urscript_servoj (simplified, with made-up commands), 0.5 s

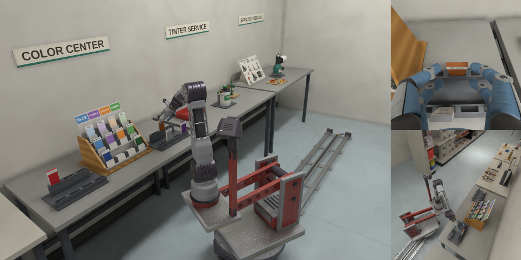R joints 97 6 111 46 33 24, 335 -589 161, 31 -62 -72, -90 -44 -1, 55, tips 18 -35 146, 18 35 146, -18 35 147, -18 -34 147. Torso joints 140. Base. Camera 873 1214 903, -36 -84 -41, -91 42 -6
servoj([1.7012, 0.1057, 1.9384, 0.7944, 0.5767, 0.4166])
rq_move(144)
set_thumb([0.018, -0.035, 0.146])
set_index([0.018, 0.035, 0.146])
set_middle([-0.018, 0.035, 0.147])
set_ring([-0.018, -0.034, 0.147])
set_torso([0.140])
set_base([0.000, 0.000, 0.0000])

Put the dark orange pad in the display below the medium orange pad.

servoj([1.7004, 0.1138, 1.9415, 0.8101, 0.5631, 0.3954])
rq_move(145)
set_thumb([0.018, -0.036, 0.146])
set_index([0.018, 0.036, 0.146])
set_middle([-0.018, 0.034, 0.146])
set_ring([-0.018, -0.034, 0.146])
set_base([0.000, 0.000, 0.0002])
